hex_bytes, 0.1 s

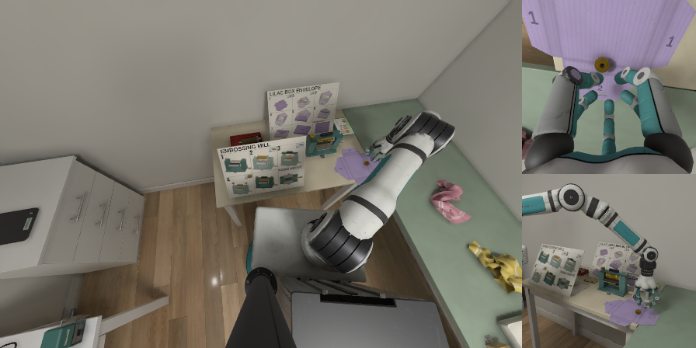R 654 856 540, 0 100 0, 56 0 83, 39, tips 0 -27 146, 26 -9 146, 17 22 146, -16 23 146, -26 -8 146. Base. Camera 921, 0 90 44, 100 0 0

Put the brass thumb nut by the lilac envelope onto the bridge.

80E7B782F800800800BF6800800800800800800800800800800800800800800800800800800
